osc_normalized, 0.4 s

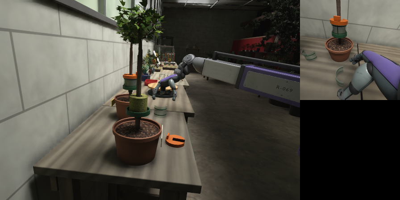R 681 -233 941, -4 50 -86, 100 -5 -8, 89, tips 15 -5 122, 24 99 120, 6 100 123, -9 32 78, -18 32 70. Base. Camera 507 595 1180, 27 -92 -29, -95 -30 5

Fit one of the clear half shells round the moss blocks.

[-0.014, 0.050, 0.017, 0.006, 0.009, -0.465, -0.93, 0.000, 0.000, 0.000, 0.000, 0.000, 0.000, 0.000, 0.000, 0.000, 0.000, 0.000, 0.000, 0.000, 0.000, 0.000, 0.000, 0.000, 0.000]
